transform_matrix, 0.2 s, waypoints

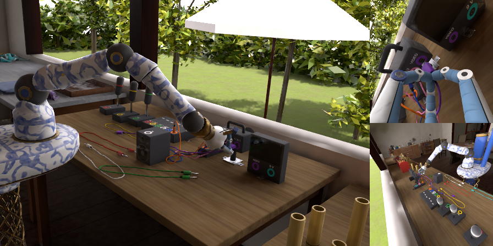R 627 -441 859, 82 -1 -57, -57 -4 -82, 1, tips 0 -6 131, 9 4 133, -9 4 133. Base. Camera -425 -1255 1376, 67 68 -31, 72 -69 5
matrix: 0.019 -0.573 0.819 0.627 -0.999 -0.040 -0.005 -0.441 0.036 -0.818 -0.574 0.859; gripper: 0.001; thumb: 0.000 -0.006 0.131; index: 0.009 0.004 0.133; middle: -0.009 0.004 0.133
base: 0.000 0.000 0.000

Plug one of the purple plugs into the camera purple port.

matrix: 0.020 -0.574 0.819 0.633 -0.999 -0.041 -0.005 -0.441 0.037 -0.818 -0.574 0.860; gripper: 0.000; thumb: 0.000 0.000 0.127; index: -0.003 -0.002 0.124; middle: 0.002 -0.002 0.124
